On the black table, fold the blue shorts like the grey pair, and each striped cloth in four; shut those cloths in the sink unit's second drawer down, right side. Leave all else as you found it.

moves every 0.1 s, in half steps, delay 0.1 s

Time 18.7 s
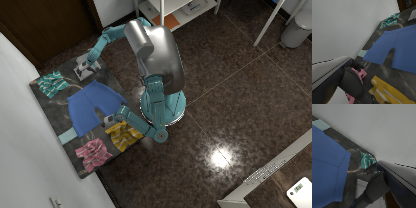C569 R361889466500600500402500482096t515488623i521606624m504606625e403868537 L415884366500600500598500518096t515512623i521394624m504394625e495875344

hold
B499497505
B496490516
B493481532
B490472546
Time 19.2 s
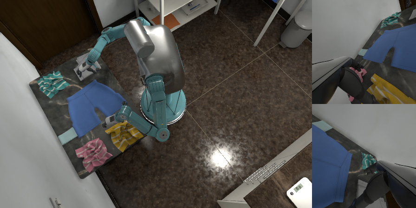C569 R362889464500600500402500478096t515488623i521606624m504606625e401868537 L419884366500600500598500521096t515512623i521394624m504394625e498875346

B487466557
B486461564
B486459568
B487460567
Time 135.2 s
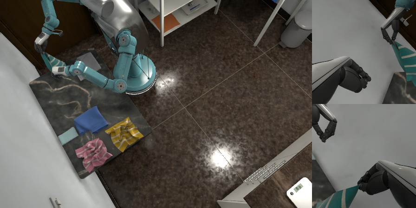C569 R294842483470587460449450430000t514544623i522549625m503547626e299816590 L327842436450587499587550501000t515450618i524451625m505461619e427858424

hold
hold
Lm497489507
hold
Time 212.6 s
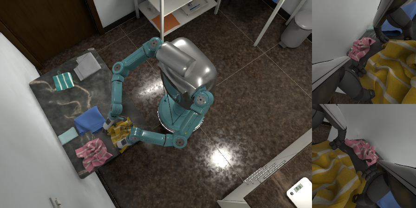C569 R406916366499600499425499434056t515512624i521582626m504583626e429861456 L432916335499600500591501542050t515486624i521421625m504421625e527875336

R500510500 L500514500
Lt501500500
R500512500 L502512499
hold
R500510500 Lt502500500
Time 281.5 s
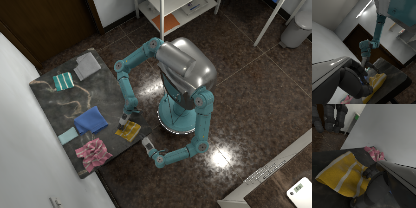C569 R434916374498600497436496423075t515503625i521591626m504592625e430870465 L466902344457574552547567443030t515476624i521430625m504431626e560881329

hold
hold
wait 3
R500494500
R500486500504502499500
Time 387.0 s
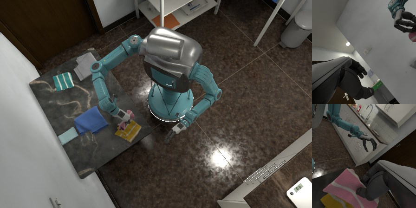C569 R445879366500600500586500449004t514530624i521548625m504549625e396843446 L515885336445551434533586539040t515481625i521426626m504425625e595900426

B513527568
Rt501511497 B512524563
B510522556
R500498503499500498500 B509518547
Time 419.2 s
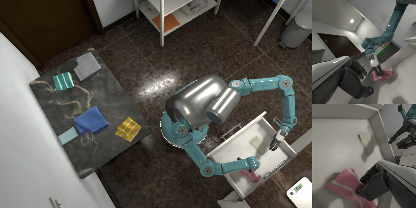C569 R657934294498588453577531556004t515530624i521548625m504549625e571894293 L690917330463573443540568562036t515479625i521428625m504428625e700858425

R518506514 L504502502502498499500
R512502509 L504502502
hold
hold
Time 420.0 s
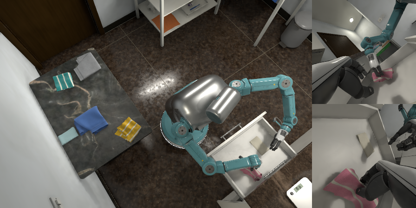C569 R660935296498588453577531556004t515530624i521548625m504549625e574894296 L691917331464574443540567563036t515479625i521428625m504428625e700858426

R508502504502500499500 L501498502502502499500
R513506507 L504498502
R516508511503500498500e512492509 L505498504502502499500
R517506512503500498500e513486507 L505498506503502498500
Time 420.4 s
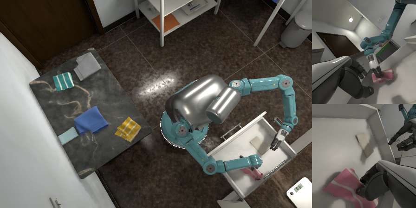C569 R662936297499589454577530556004t515530624i521548625m504549625e575894297 L691917331464575444541566563036t515479625i521428625m504428625e700857425

R520506512503502498500e515488509 L503496508503502498500e499498506
R523510513506502498500e516490511 L505498506503502498500
R525510513508500497500e517488509 L508498507505504496500
R525506516509500495500e517486509 L509496508506504498500
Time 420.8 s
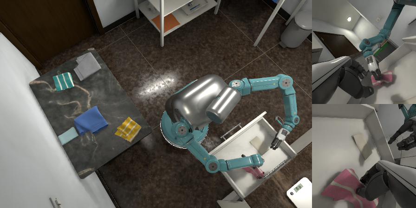C569 R667938300500591458578526556004t515530624i521548625m504549625e578891299 L692917333465577447543564564036t515479625i521428625m504428625e700856426

R524508514514502495500e517488509 L509496511506504498500
R527508512518502494500e516488511 L509496511505504496500
R523508510521502494500e512490509 L507496509505504496500
R519508508521502494500e508492507 L509496508505504496500
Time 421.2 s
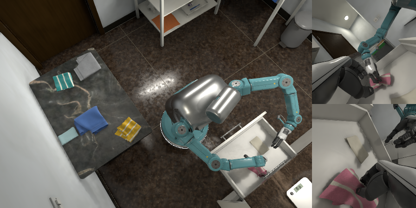C569 R672940303503595468580517558004t515530624i521548625m504549625e582888301 L694916335465580451547560565036t515479625i521428625m504428625e700854426

R512508503518502494500e504496505 L509496508505504496500
R508508501516502495500e504500505 L509496508505504496500
R505508504515500496500e504502505 L506496508505504496500
R504506502513500497500e502504503 L506498508
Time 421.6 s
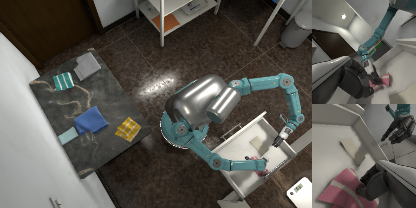C569 R675942305507598481581506558004t515530624i521548625m504549625e583887302 L696915337466582455550557565036t515479625i521428625m504428625e700852425

R503506500510500497500 L505498506504502499500
R502506499510500497500 L505498506
L504498502502502499500
hold
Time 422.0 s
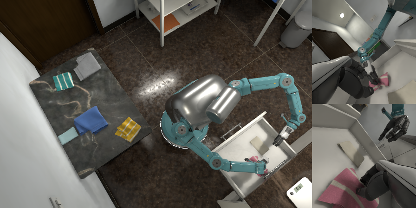C569 R676943305509599489581500559004t515530624i521548625m504549625e584888303 L697915339466584457552555566036t515479625i521428625m504428625e699851425

hold
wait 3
R500502500
R500504500
hold
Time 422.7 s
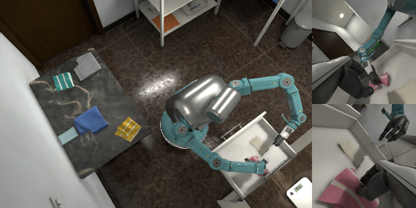C569 R676943305509599489581500559004t515530624i521548625m504549625e584889303 L697915339466584458552554566036t515479625i521428625m504428625e699851425

R500502500
R500502500
R500504500
hold
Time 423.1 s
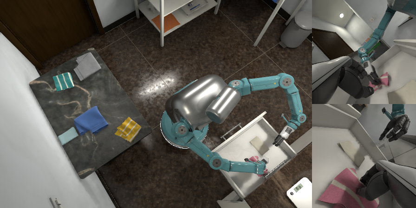C569 R676944305509599489581500559004t515530624i521548625m504549625e584889303 L697915339466584458552554566036t515479625i521428625m504428625e699851425

R500502500
R500502500
hold
R500502500
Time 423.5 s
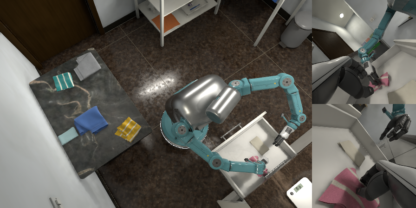C569 R676944305509599489581500559004t515530624i521548625m504549625e584889304 L697915339466584458552554566036t515479625i521428625m504428625e699851425

R500502500
hold
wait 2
R500504500
R500506500
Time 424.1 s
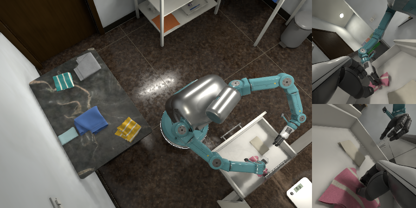C569 R676945305509599489581500559004t515530624i521548625m504549625e584889304 L697915339466584458552554566036t515479625i521428625m504428625e699851425

R500506500e503494500
R500506500e503492500
R500506500e502494499
R500506500e502498499
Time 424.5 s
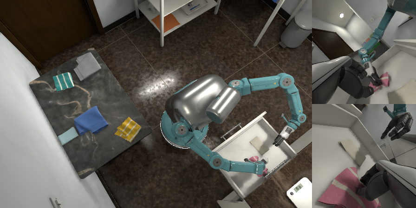C569 R676946305509599489581500559004t515530624i521548625m504549625e584888304 L697915339466584458552554566036t515479625i521428625m504428625e699851425

R502506499e502498499
R500506500e503498500
R500506500
R500506500
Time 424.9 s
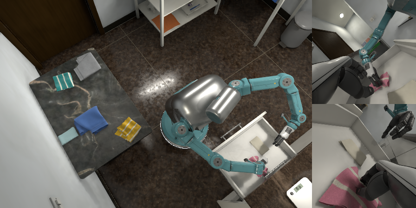C569 R676947305509599489581500559004t515530624i521548625m504549625e584888304 L697915339466584458552554566036t515479625i521428625m504428625e699851425

R500508500
R500508500
R500500500
hold
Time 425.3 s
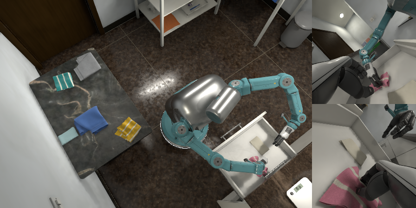C569 R676948305509599489581500559004t515530624i521548625m504549625e585888304 L697915339466584457552554566036t515479625i521428625m504428625e699851425

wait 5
R499504498
hold
R500504500
hold
hold
R499506498
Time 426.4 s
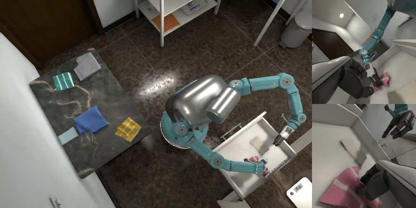C569 R676948305509599489581500559004t515530624i521548625m504549625e585888304 L697915339466584458552554566036t515479625i521428625m504428625e699851425

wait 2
Rt501509498i499495498m500499499
Rt500499500i500509502m500512501
Rt500486501i500525502m500522501
Rt500481500i500529501m500526500
Rt500479500i500526499m500518499
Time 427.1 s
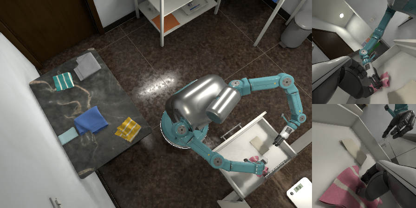C569 R676948305509599489581500559022t515525624i521560626m504564626e585888304 L697915339466584458552554566036t515479625i521428625m504428625e699851425

Rt500484499i500524496m500514499
Rt501489499i500518496
Ri500510498
Ri500499501m500502500
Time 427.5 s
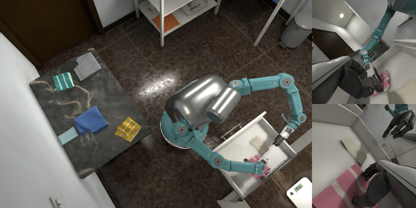C569 R676948305509599489581500559063t515507624i521588623m504581625e585888304 L697915339466584458552554566036t515479625i521428625m504428625e699851425

Rt501498500i500495502m500499500
Rt500506501i500492502m500498500
Rt500512501i500492501m500497500
Rt501513500i500493500
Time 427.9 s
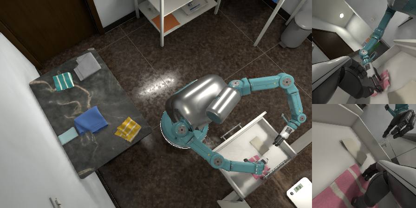C569 R676948305508599488581500559060t515507624i521583625m504580625e585888304 L697915339466584458552554566036t515479625i521428625m504428625e699851425

Rt501512500i500494500m500497500
Rt501507500m500496500
hold
Rt501502500i500498500m500497500
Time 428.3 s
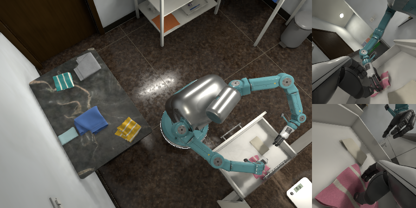C569 R676948305508599488581500559044t515518624i521577625m504576625e585888304 L697915339466584458552554566036t515479625i521428625m504428625e699851425

Rm500497500
Rt501501500
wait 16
Rt501500500
hold
hold
Ri500501500
Rt500497500i500503500m500504500
Rt500493500i500507500m500509500
Rt500492500i500508500m500511500
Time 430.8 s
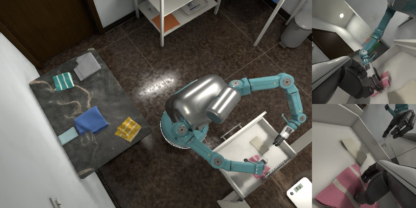C569 R676948305508599488581500559043t515517624i521576625m504574625e585888304 L697915339466584458552554566036t515479625i521428625m504428625e699851425

Rt501492500
Rt501494500
Rt501495500
hold
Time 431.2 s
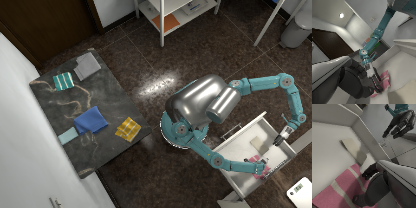C569 R676948305509599488581500559059t514510624i521584625m504584625e585888304 L697915339466584458552554566036t515479625i521428625m504428625e699851425

Rt501497500
hold
Rt502498501
Rt502499501
hold
Rt502500500
Rt501501500i500498500m500499500
Rt501506500i500495500m500498500
Rt501510500i500492500m500496500
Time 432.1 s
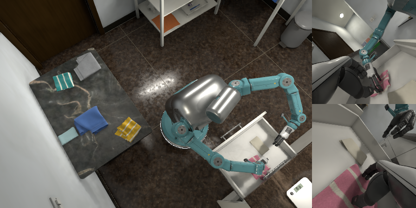C569 R676948305508599488581500559061t515508625i521583625m504584625e585888304 L697915339466584458552554566036t515479625i521428625m504428625e699851425

hold
Rt501506500m500497500
Rt501504500i500498500m500496500
hold
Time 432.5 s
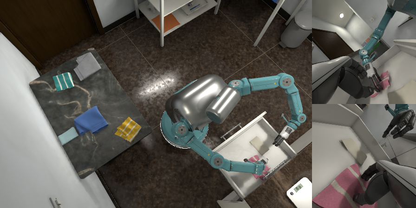C569 R676948305508599488581500559049t515514625i521577625m504580625e585888304 L697915339466584458552554566036t515479625i521428625m504428625e699851425

R500496500t500502500
R500486500i500499500m500498500
R501472502
R501458502i500502500m500501500
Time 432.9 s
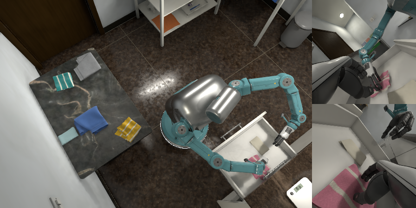C569 R676946305508599489581500559045t515516625i521575625m504577625e584888304 L697915339466584458552554566036t515479625i521428625m504428625e699851425

R499452498497500502500t500494500i500508500m500507500e496466482
R498452494492500503500t500493500i500509500m500508500e498458481
R498472494e499472488
R499492498e500492497
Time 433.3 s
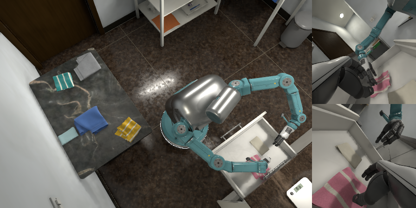C569 R675936304507599485581503558057t515511625i521583625m504583625e584881300 L697915339466584458552554566036t515479625i521428625m504428625e699851425

hold
hold
R485486491500506500500
R469470483502512499500
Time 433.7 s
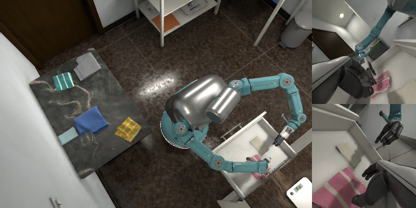C569 R675936304507599485581503558060t515509625i521584625m504584625e583880300 L697915339466584458552554566036t515479625i521428625m504428625e699851425

R459460476503516498500
R454460477504520499500
R448458475504522499500
R442456474504524499500e435468452
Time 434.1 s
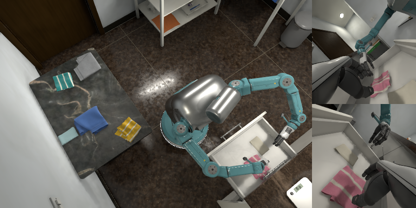C569 R666927299506599486588501547060t515509625i521584625m504584625e573876289 L697915339466584457552555566036t515479625i521428625m504428625e699851425

R439458474506528501500e434464458
R436460476507532502500e436466464
R437466478507532502500
R443468479507530502500
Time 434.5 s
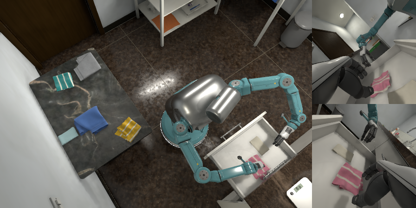C569 R652918294504599489596499526060t515509625i521584625m504584625e559869279 L697915339466584458552555566036t515479625i521428625m504428625e699851425

R449474484506526501500
R456480486504524502500
R461486490504520502500
R468488492504516502500
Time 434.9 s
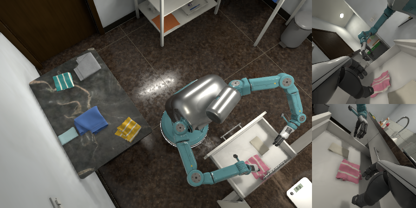C569 R641913291501600492600499507060t515509625i521584625m504584625e547866275 L697915339466584458552554566036t515479625i521428625m504428625e699851425

R482494496501510502500
hold
R500502500
hold
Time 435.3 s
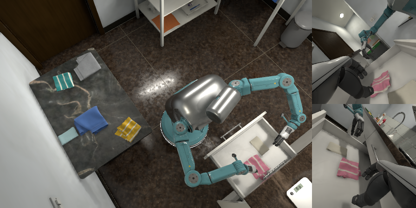C569 R638912290500600493600500501060t515509625i521584625m504584625e543865274 L697915339466584458552554566036t515479625i521428625m504428625e699851425

R497498500t500502500i500498500m500498500 L498498501t500502499i500498500m500498500
R480490500503498500500t501505500i500497500m500499500 L492488506502500499500t500508499i500493500m500492500
R460478501t500502500i500498500m500498500 L487474513505498496500t500509499i500491500m500490500
R443468501503496500500t500503500i500498500e445480492 L481464518506496495500t500508500
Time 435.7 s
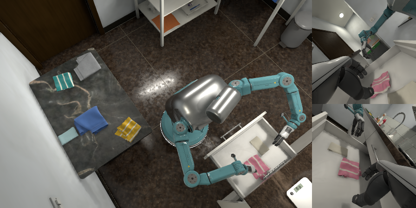C569 R635911290500600494600500502056t515512625i521582625m504583625e542864274 L696913340467584458552554566044t515483624i521424625m504424625e699850426

R434462503503494500500t500499500i500500501e437476494 L475458520508496494500
R423456502503494500500 L473452524509496493500m500499500
R416452502504494502500 L471446525509496493500
R413452502504492502500 L470444526511496494500
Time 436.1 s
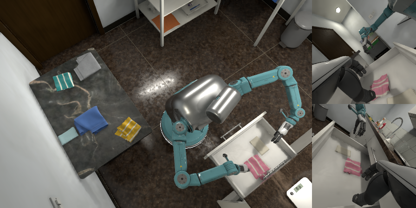C569 R620902291501600495600500506056t515512625i521582626m504582625e528860273 L691903344472589462553547571055t515489624i521419625m504418625e696844435

R414450501506492501500i500500499 L470446526511498494500
R420454501506494501500 L472450522509498493500
R428460503504494502500 L475454520509498493500
R440468501504494502500 L479462519508498494500
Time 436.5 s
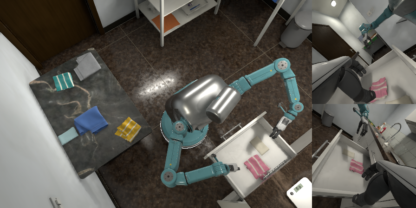C569 R602892291501600499599499511056t515512625i521582625m504582625e510858275 L685892350478592468553538576056t515489624i521419625m504418625e690834443

R452474500 L484470515505498496500
R473484501501498502500 L491482507504498499500
L497494502
hold
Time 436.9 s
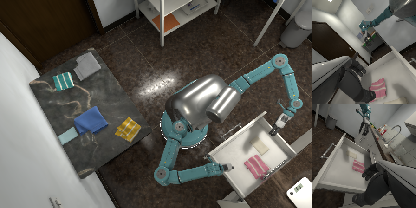C569 R593887292500600500599500513056t515512625i521582625m504582625e501857278 L682887353481594472553534578056t515489624i521419625m504418625e685827446

hold
R500498500
B495499494
B486498482
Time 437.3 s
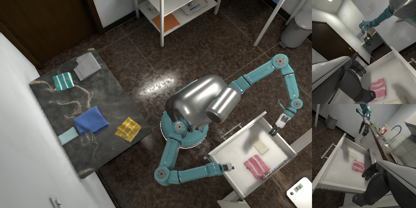C569 R593887292500600500599500513056t515512625i521582625m504582625e501857278 L682887353481594472553534578056t515489624i521419625m504418625e685827446

B476497470
B467496459
B459496449
B452496440
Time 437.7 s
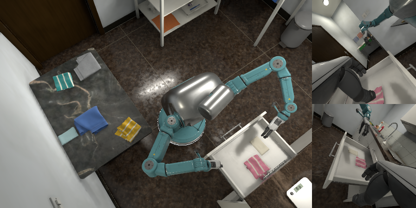C569 R572887297500600500600500503056t515512625i521582625m504582625e483857290 L667887348478594474561534572056t515489624i521419625m504418625e680827442

B446496433
B443495429
B441495427
B441496426
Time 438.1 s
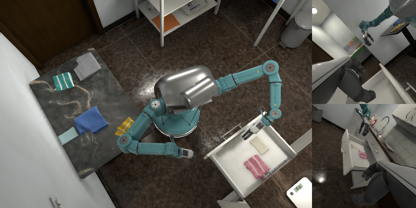C569 R532887315500600500598500482056t515512625i521582625m504582625e445857325 L636887345473594480574534558056t515489624i521419625m504418625e669827434

B443496427
B446496432
B450496438
B457496445
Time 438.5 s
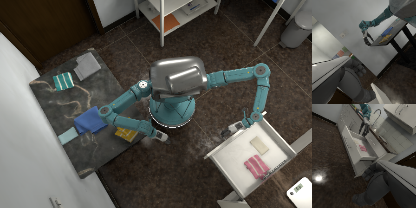C569 R495887343500600500592500461056t515512625i521582625m504582625e412857372 L603887349469594486585534540056t515489624i521419625m504418625e655827429

B464496454
B473497465
B482498477
B492499489
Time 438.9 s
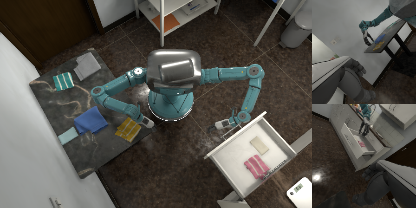C569 R477887363500600500586500449056t515512625i521582625m504582625e397857407 L584887355468594490590534528056t515489624i521419625m504418625e645827427

B498497494
B498492488
B494485476
B491478464
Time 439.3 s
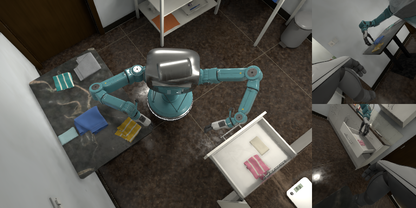C569 R471887366500600500584500446056t515512625i521582625m504582625e392857414 L578887354467594491591534525056t515489624i521419625m504418625e641827425

B488472454
B486467445
B484464437
B482460431
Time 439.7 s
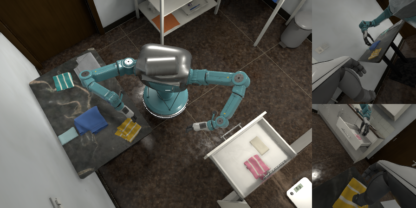C569 R441887382500600500575500434056t515512625i521582625m504582625e373857438 L545887354466594497593534511056t515489624i521419625m504418625e621827415

B481458427
B480457425
B480457425
L501498502498500501500 B481457427
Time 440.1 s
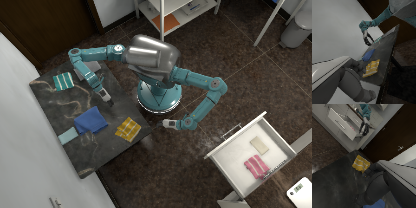C569 R401887414500600500558500418056t515512625i521582625m504582625e348857483 L496887363466594504593534489056t515489624i521419625m504418625e585827405

B482459430
B483462435
B485466442
B488471450
